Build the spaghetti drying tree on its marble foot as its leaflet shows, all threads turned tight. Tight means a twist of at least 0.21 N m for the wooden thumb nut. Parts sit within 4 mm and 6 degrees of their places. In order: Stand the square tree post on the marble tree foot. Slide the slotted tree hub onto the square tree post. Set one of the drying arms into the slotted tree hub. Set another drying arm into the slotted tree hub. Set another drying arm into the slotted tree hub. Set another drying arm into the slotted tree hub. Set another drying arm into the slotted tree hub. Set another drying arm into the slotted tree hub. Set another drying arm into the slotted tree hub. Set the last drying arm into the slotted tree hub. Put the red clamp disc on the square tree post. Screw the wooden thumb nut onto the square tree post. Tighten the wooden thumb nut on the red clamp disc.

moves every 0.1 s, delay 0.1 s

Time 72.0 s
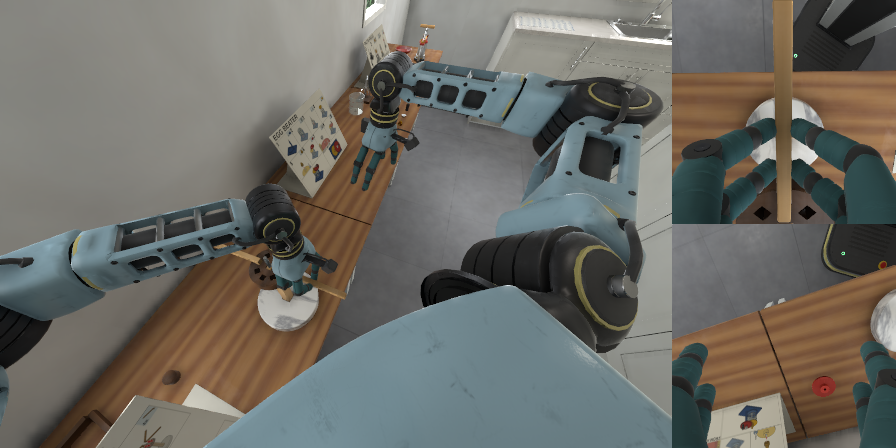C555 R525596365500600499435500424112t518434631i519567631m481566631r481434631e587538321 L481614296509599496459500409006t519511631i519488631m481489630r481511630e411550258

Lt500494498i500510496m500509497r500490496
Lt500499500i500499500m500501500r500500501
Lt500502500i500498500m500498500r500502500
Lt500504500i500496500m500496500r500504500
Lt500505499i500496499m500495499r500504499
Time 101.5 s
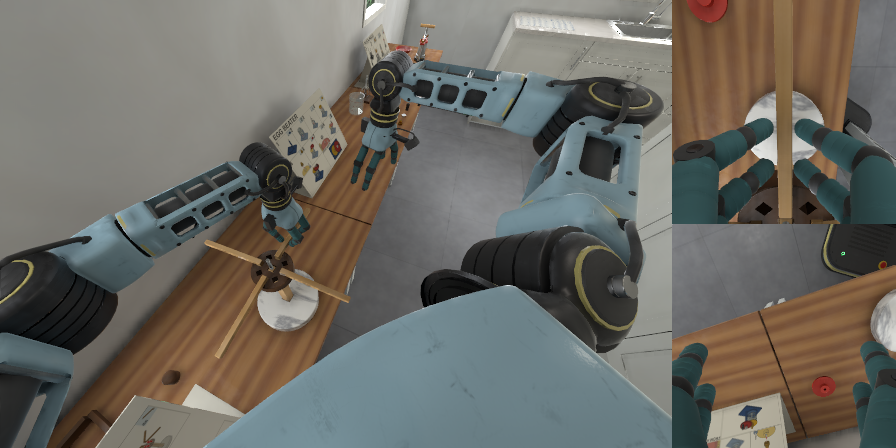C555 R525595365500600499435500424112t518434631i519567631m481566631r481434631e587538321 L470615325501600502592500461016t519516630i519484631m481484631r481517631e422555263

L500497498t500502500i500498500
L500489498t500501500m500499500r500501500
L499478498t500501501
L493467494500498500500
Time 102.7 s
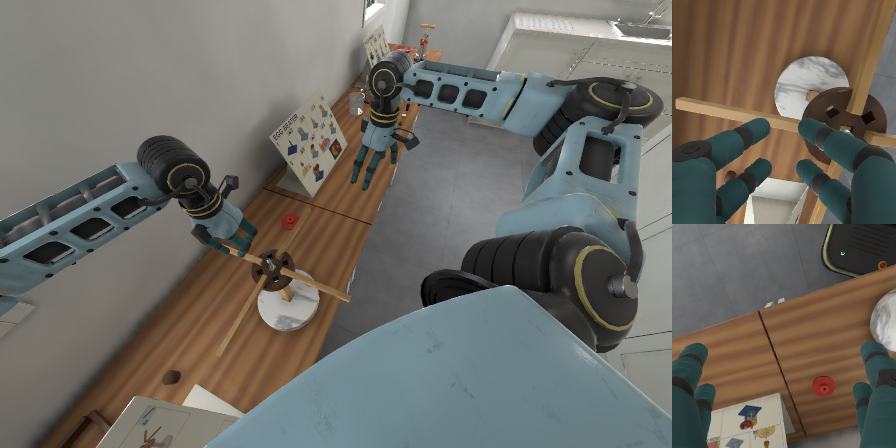C555 R525595365500600499435499424112t518434631i519567631m481566631r481434631e587538321 L439603308501600503599499484020t519518631i519482631m481482631r481518631e395550243

L438522461499483501500
L439523459499482501500
L440524457499482500500
L442524455499482500500
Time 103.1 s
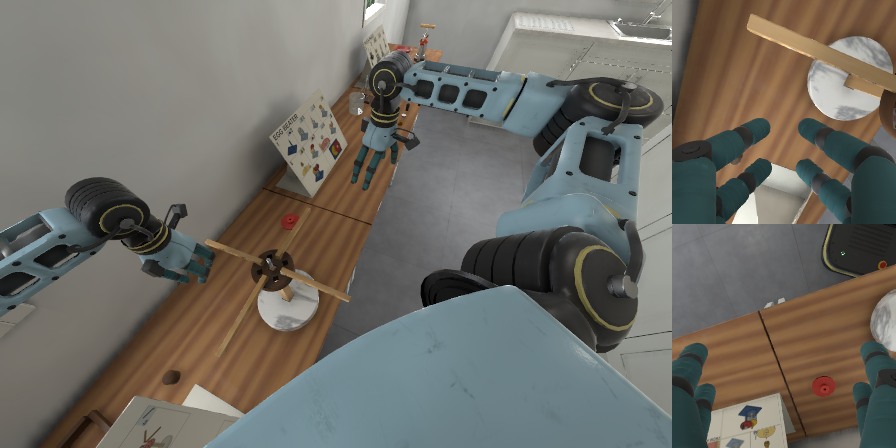C555 R525595365500600499435499424112t518434631i519567631m481566631r481434631e587538321 L418611294500600503600499504020t519518631i519482631m481482631r481518631e384553223

L445524453499482500500
L447524451499482501500
L450524449499481500500
L451524447499481500500
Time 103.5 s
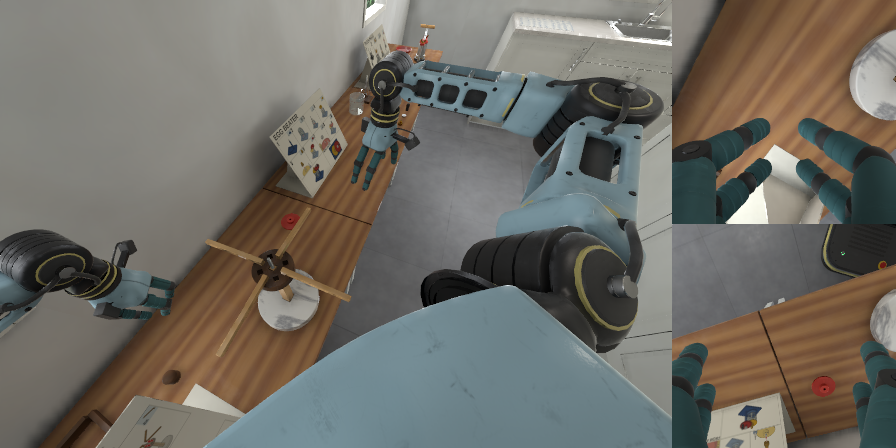C555 R525595366500600499435499424112t518434631i519567631m481566631r481434631e587538321 L399619278500600503597499526020t519518631i519482631m481482631r481518631e380555203

L453524445499481500500
L454524444499481500500
L455524444499481501500
L457524443499481501500
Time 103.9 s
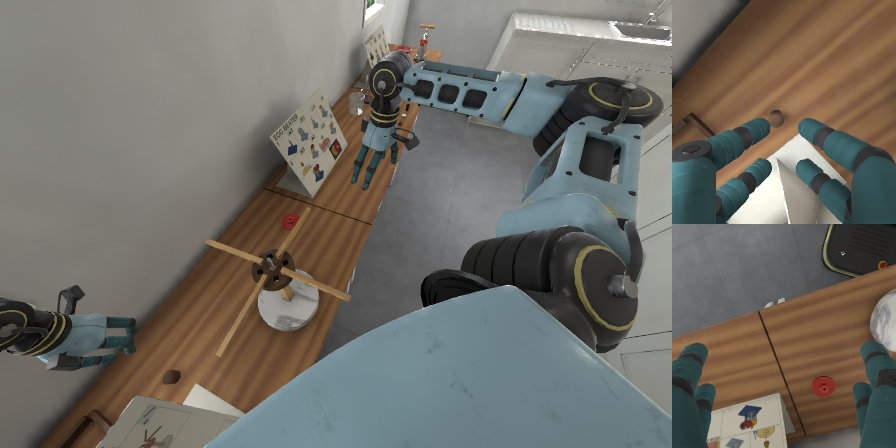C555 R525595366500600499435499424112t518434631i519567631m481566631r481434631e587538321 L383628260500600502588499547020t519518631i519482631m481482631r481518631e382553184

L458523442499482500500
L459523441499482500500
L460523440499483500500
L461523440500483501500
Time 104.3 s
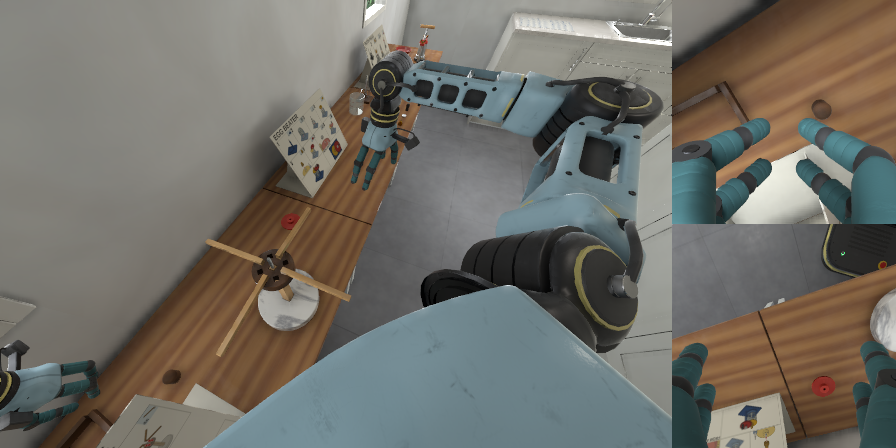C555 R525595366500600499435500424112t518434631i519567631m481566631r481434631e587538321 L369636240500600501576499565020t519518631i519482631m481482631r481518631e386551171

L462523439500483501500
L463523439500484500500
L464523438499485500500
L464523439499486500500
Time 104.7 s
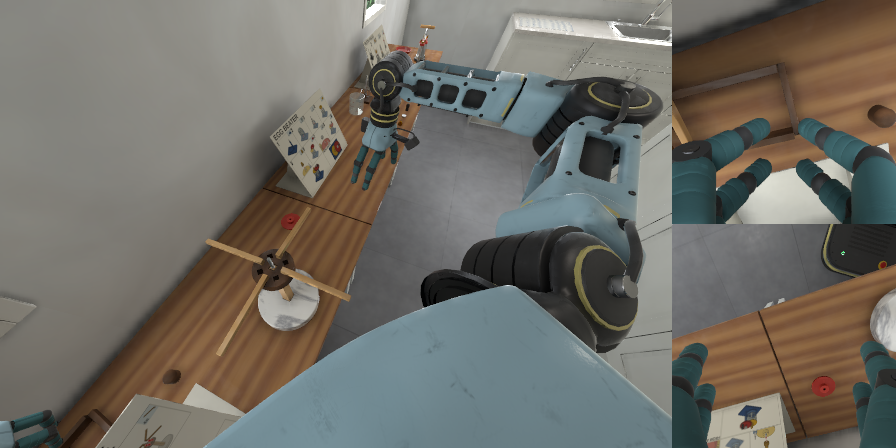C555 R525595366500600499435500424112t518434631i519567631m481566631r481434631e587538322 L356645219501600501562499579020t519518631i519482631m481482631r481518631e390548164

L465522439499487501500
L469521443500488501500
L472518448500490501500
L476516454500492501500
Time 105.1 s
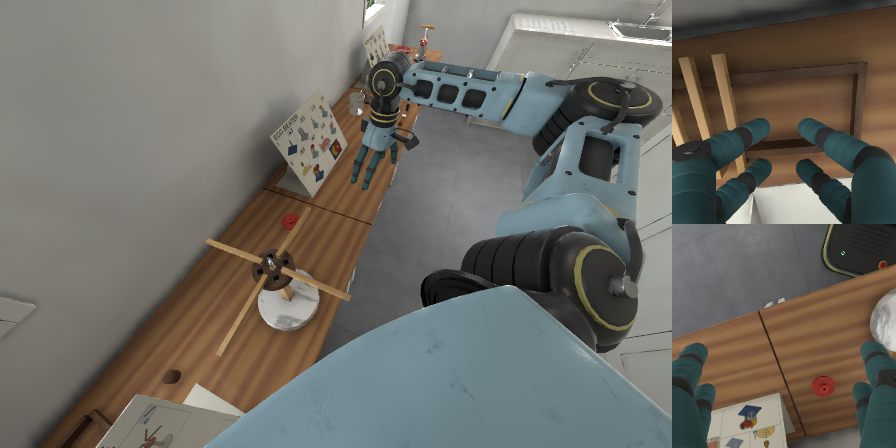C555 R525595366500600499435500424112t518434631i519567631m481566631r481434631e587538322 L345652199501600501550499587020t519518631i519482631m481482631r481518631e391548163

L480513462499493501500
L487508475
L494503487
hold
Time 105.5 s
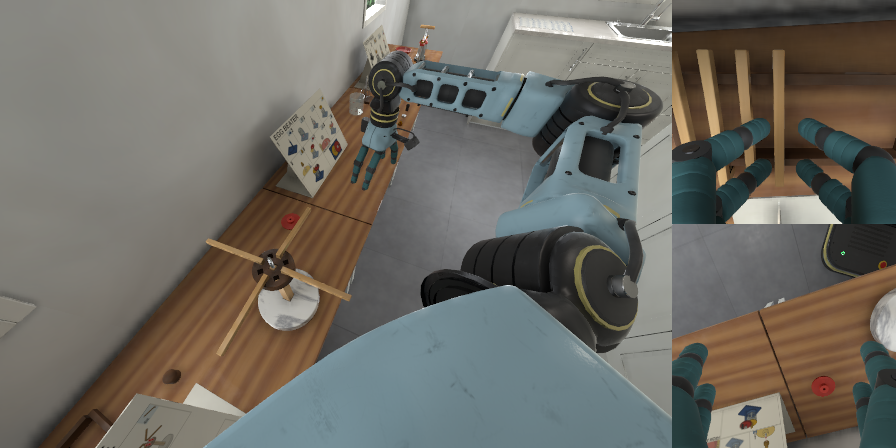C555 R525595366500600499435500424112t518434631i519567631m481566631r481434631e587538322 L339656189500600500544500590020t519518631i519482631m481482631r481518631e390549164

hold
hold
L507506497
L512514495
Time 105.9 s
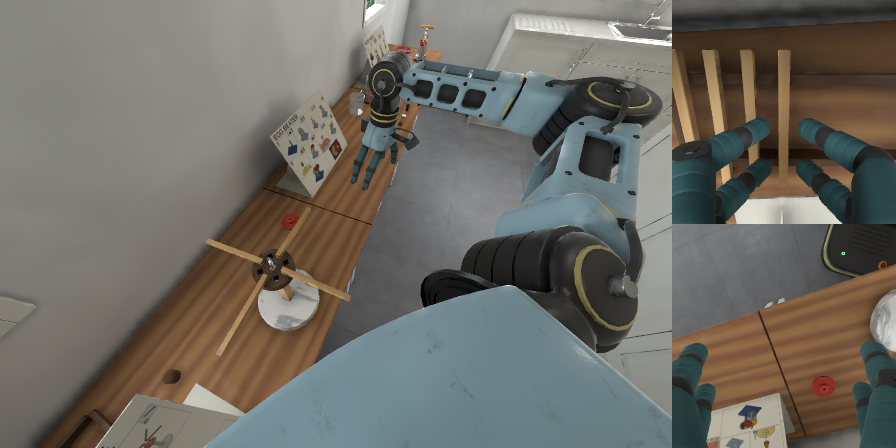C555 R525595366500600499435500424112t518434631i519567631m481566631r481434631e587538322 L339656189500600500544500590020t519518631i519482631m481482631r481518631e390549164

L515524493
L514530493
L511532494
L507528497
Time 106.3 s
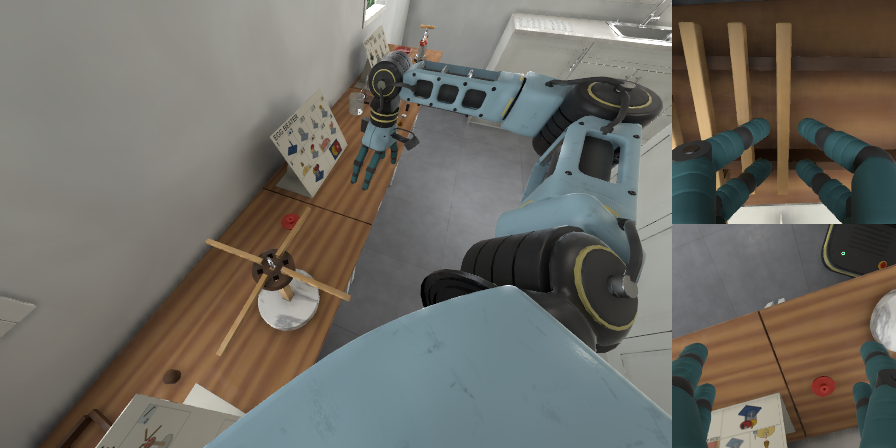C555 R525595366500600499435500424112t518434631i519567631m481566631r481434631e587538322 L344666187500600500544500590020t519518631i519482631m481482631r481518631e389552166

L503518498
hold
hold
hold
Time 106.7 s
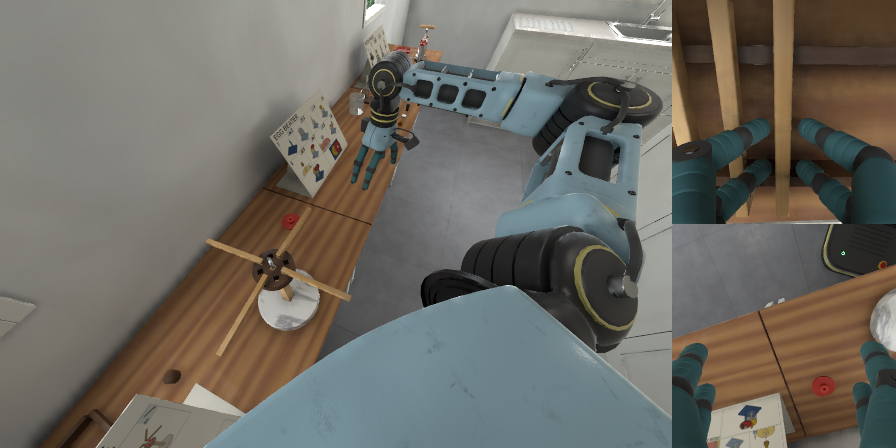C555 R525595366500600499435500424112t518434631i519567631m481566631r481434631e587538322 L345671186500600500544500590020t519518631i519482631m481482631r481518631e388555168

Lt500495500i500504500m500504500r500496500
hold
Lt500495500m500504500
L501500500t500495500i500504500m500504500r500496500
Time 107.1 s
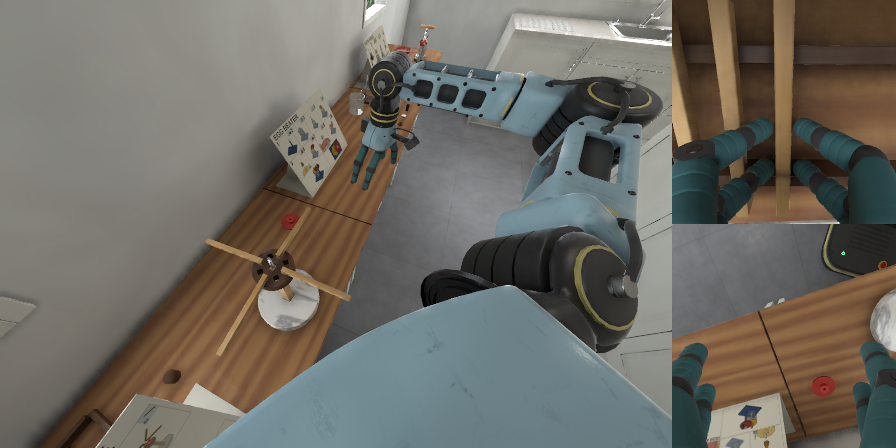C555 R525595366500600499435500424112t518434631i519567631m481566631r481434631e587538322 L344670186500600500544500590013t519514631i519485631m481485631r481515631e388555168

Lt500495500i500504500m500504500r500496500
Lt500497500m500504500
Li500501500m500501500r500499500
Lt500494497i500508497m500508497r500493497
Lt500489495i500515493m500515493r500486494
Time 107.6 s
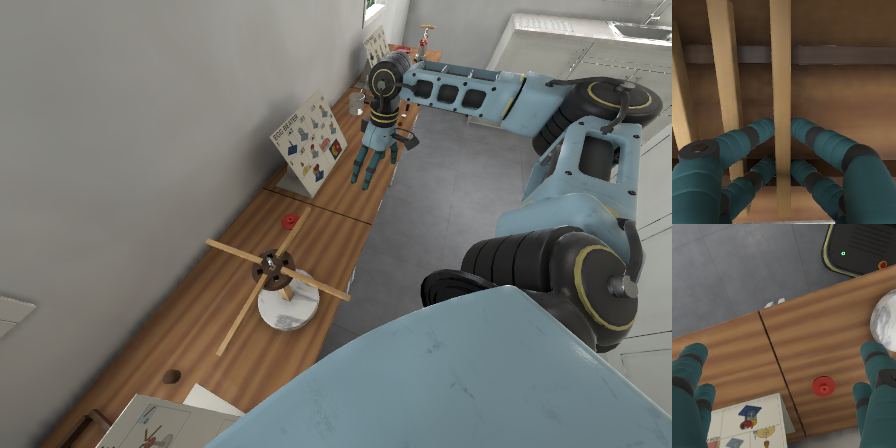C555 R525595366500600499435500424112t518434631i519567631m481566631r481434631e587538322 L344671186500600500544500590009t519511632i519486631m481487631r481512631e388555168

Lt500486493i500520490m500520490r500482491
L500498499t500488494
L500488499i500519491m500518491
L501476500
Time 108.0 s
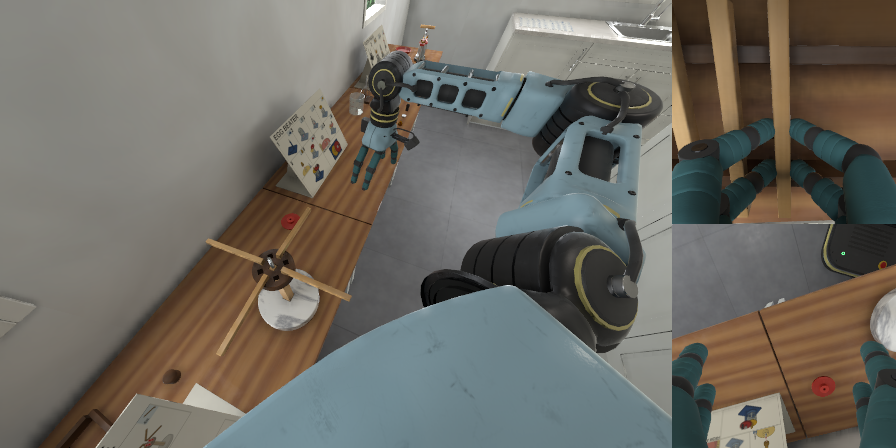C555 R525595366500600499435500424112t518434631i519567631m481566631r481434631e587538322 L344670186500600500544500590006t519510631i519487630m481488631r481511630e389555168

L503462504501499500500
L506454510501498500500
L511452527500495500500
L518455544500493499500
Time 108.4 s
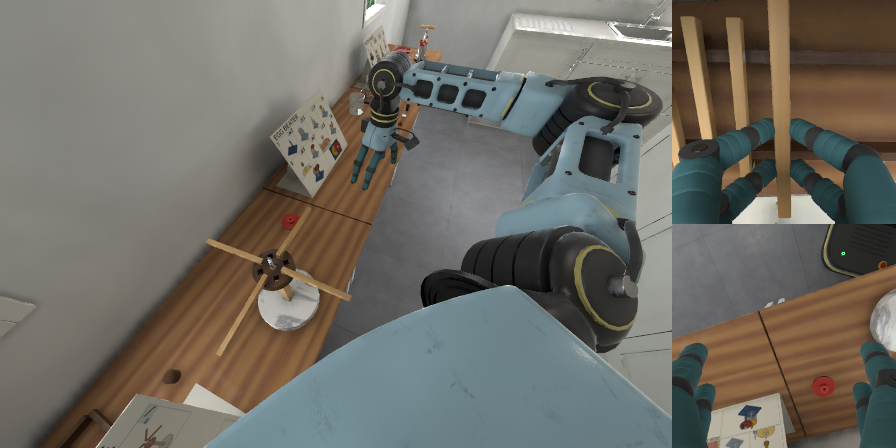C555 R525595366500600499435500424112t518434631i519567631m481566631r481434631e587538322 L346656190499600500542500591006t519510630i519487630m481488631r481511630e392546161

L522460559500491499500
L525465565500490499500
L526468567500489500500
L527471568500488500500
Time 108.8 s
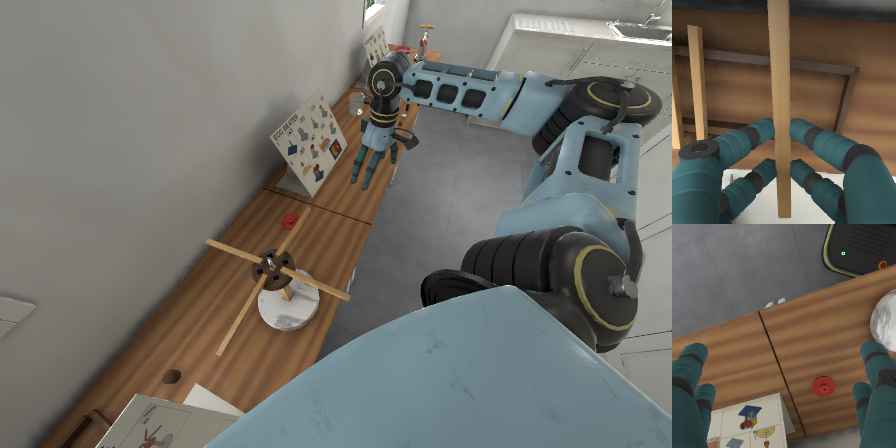C555 R525595366500600499435500424112t518434631i519567631m481566631r481434631e587538322 L353643211499600500531500595006t519510630i519487630m481488631r481511630e392544161

L529472568500488500500
L530472567501487499500
L533472566501487499500
L536472564501487499500
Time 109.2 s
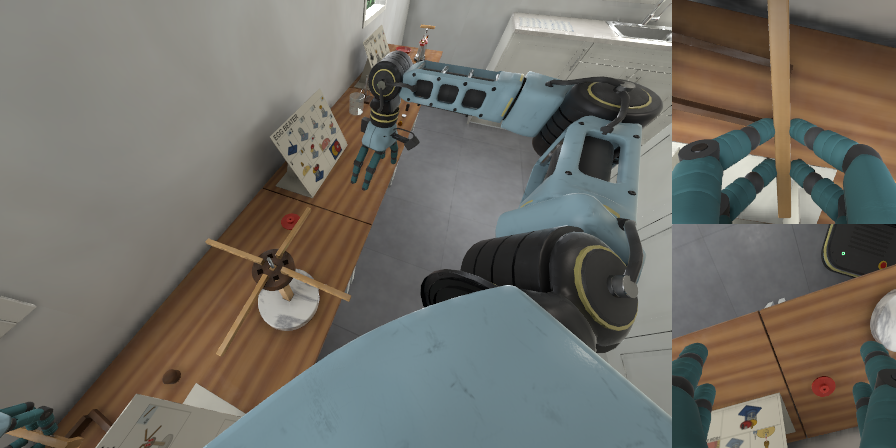C555 R525595366500600499435500424112t518434631i519567631m481566631r481434631e587538322 L363633234500600500517500599006t519510630i519487630m481488631r481511630e388549168

L540473561500487500500
L543472558500486500500e486513539
L548472555500486500500
L551472552500486500500
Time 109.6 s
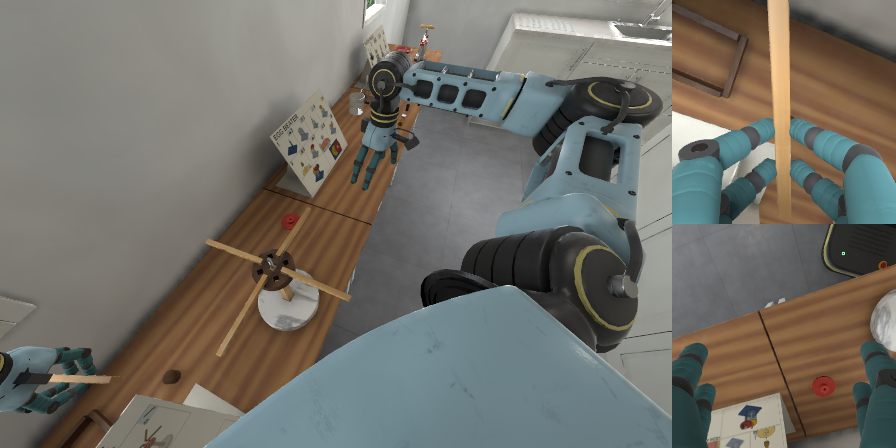C555 R525595366500600499435500424112t518434631i519567631m481566631r481434631e587538321 L377624255499600500500500600006t519510630i519487630m481488631r481511630e383554180

L555473548500486500500
L557473545501486500500
L560472541501487500500
L562473538501487499500e500505555
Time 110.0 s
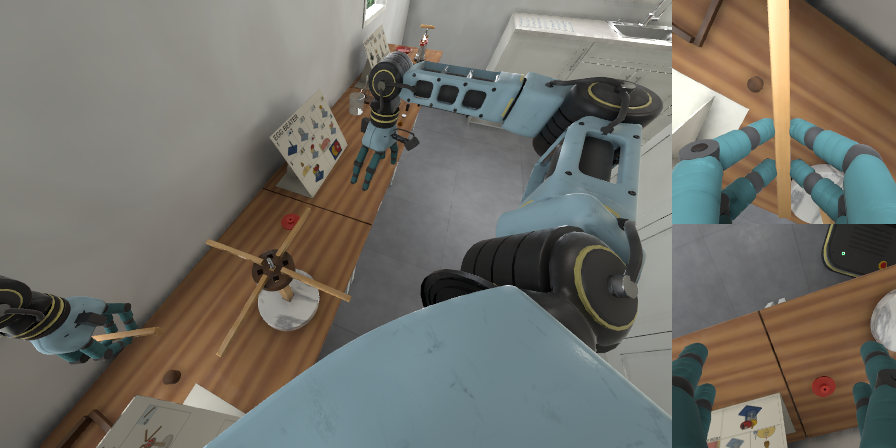C555 R525595366500600499435500424112t518434631i519567631m481566631r481434631e587538321 L397615271499600500484500599006t519510630i519487630m481488631r481511630e381558196

L564474536500488499500e503501558
L565475534500488499500e508501561
L566476533500489499500
L565479533500490500500
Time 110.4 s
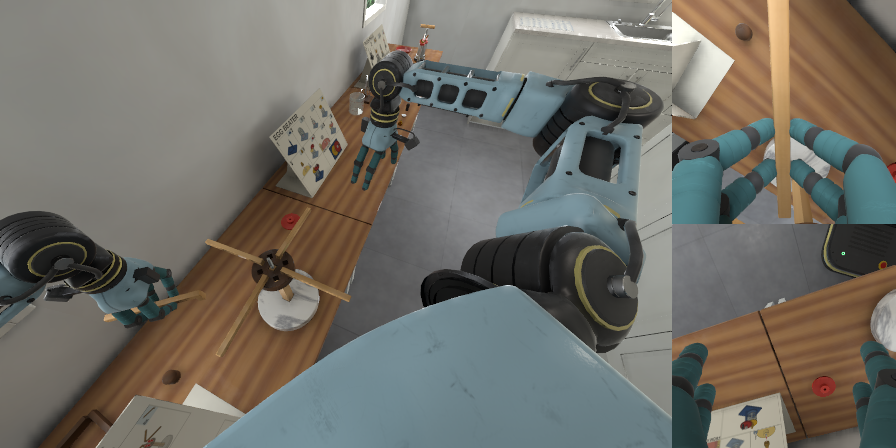C555 R525595366500600499435500424112t518434631i519567631m481566631r481434631e587538321 L419606284499600500470500595006t519510630i519487630m481488631r481511630e383558217

L561485530500491500500
L554492527501493499500
L538506518501495499500
L521516509
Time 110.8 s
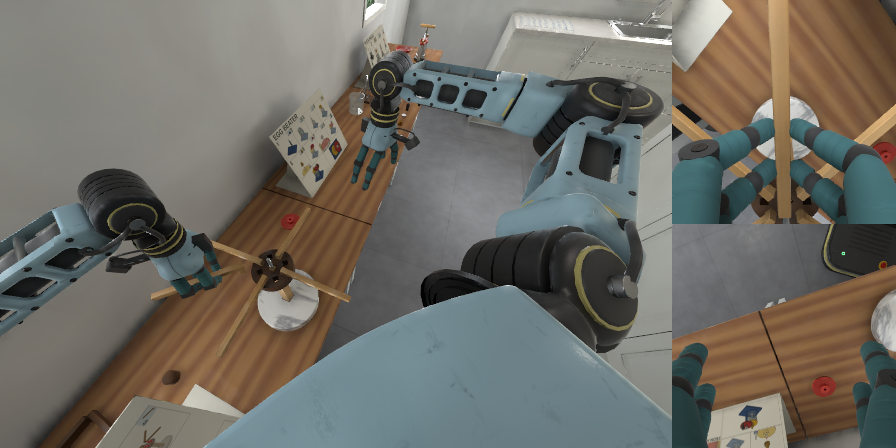C555 R525595365500600499435500424112t518434631i519567631m481566631r481434631e587538321 L437603294499600500461500592006t519510630i519487630m481488631r481511630e390559235

L507516502
hold
hold
hold
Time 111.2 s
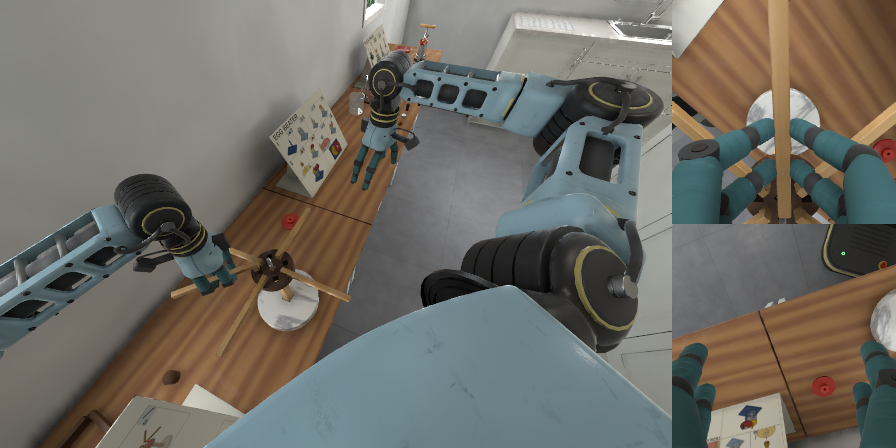C555 R525595365500600499435500424112t518434631i519567631m481566631r481434631e587538321 L440607295499600500461500592006t519510630i519487630m481488631r481511630e392561236

hold
hold
hold
L498500497
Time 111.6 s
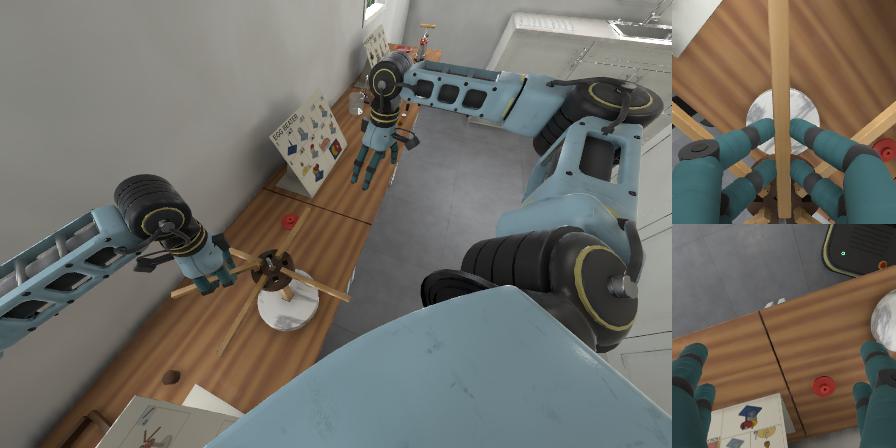C555 R525595365500600499435499424112t518434631i519567631m481566631r481434631e587538321 L439607295499600500461500592006t519510630i519487630m481488631r481511630e391561236

Lt500489496
hold
hold
hold
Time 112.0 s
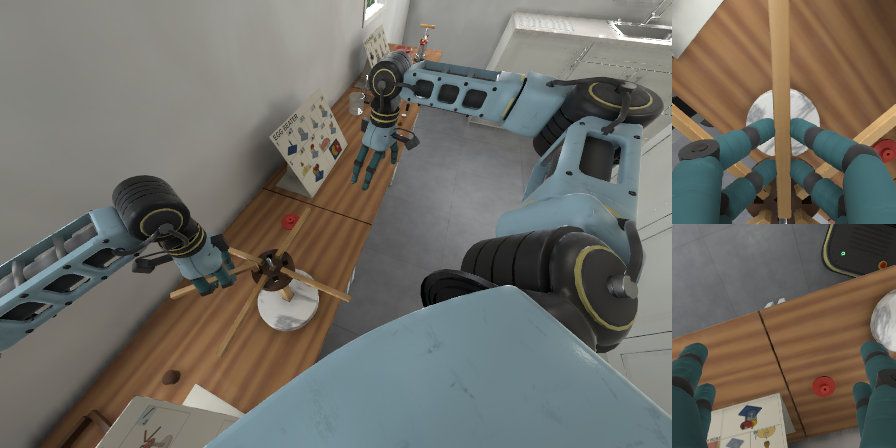C555 R525595365500600499435500424112t518434631i519567631m481566631r481434631e587538321 L439607295500600500461500592006t519510631i519487630m481488631r481511630e391561235

L501500499500501500500
L502500500501502501500
L502502500501503501500
L502504499
L501505498
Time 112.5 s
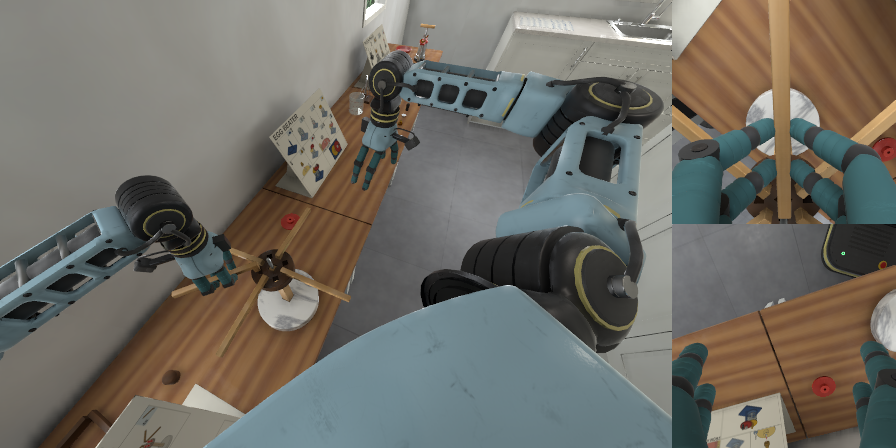C555 R525595365500600499435500424112t518434631i519567631m481566631r481434631e587538321 L440607295499600501463499593006t519510631i519487630m481488631r481511630e392561236

L500506498
L499506498
L499506498
L499506498
